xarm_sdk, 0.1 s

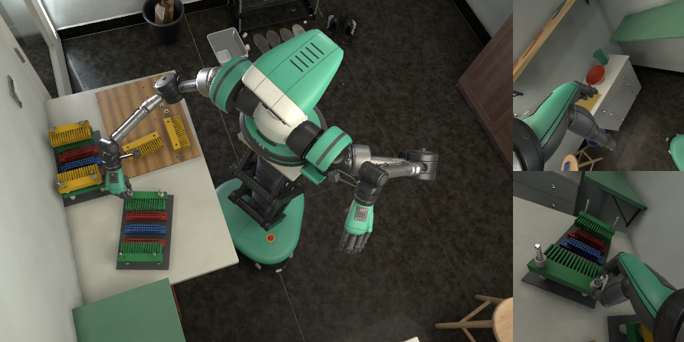R 492 -322 96, -13 16 -98, 78 63 0, 6, tips 15 32 124, 16 60 125, 7 45 63, -10 42 56, -22 42 51. L 198 401 482, 1 0 -100, -87 -50 -1, 96, tips 15 12 123, 21 -106 124, 4 -106 125, -13 -107 122, -28 -104 102. Base. Camera 727 388 1766, -35 -22 -91, -65 75 7
right.set_servo_cartesian([492.4, -321.7, 95.6, 179.8, -12.0, 128.7])
right.set_gripper_position(49)
right.move_thumb(15.2, 31.9, 123.6)
right.move_index(15.6, 59.9, 125.0)
right.move_middle(6.5, 45.0, 62.8)
right.move_ring(-10.4, 42.4, 55.8)
right.move_little(-21.9, 41.6, 51.3)
left.set_servo_cartesian([197.6, 401.1, 481.9, -179.6, -0.4, -60.3])
left.set_gripper_position(850)
left.move_thumb(15.1, 12.0, 123.1)
left.move_index(21.1, -105.7, 124.2)
left.move_middle(4.0, -106.2, 125.3)
left.move_ring(-12.5, -106.9, 121.5)
left.move_little(-28.1, -104.4, 102.2)
base.move(0.0, 0.0, 0.0)

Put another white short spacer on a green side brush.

right.set_servo_cartesian([492.3, -321.8, 95.1, 179.8, -11.9, 128.7])
right.set_gripper_position(0)
right.move_thumb(16.2, 34.4, 123.1)
right.move_index(16.1, 56.9, 124.5)
right.move_middle(6.5, 45.0, 62.7)
right.move_ring(-10.2, 42.4, 55.9)
right.move_little(-21.3, 41.1, 51.6)
left.set_servo_cartesian([197.7, 401.1, 481.8, -179.6, -0.4, -60.3])
base.move(0.0, 0.1, 0.0)
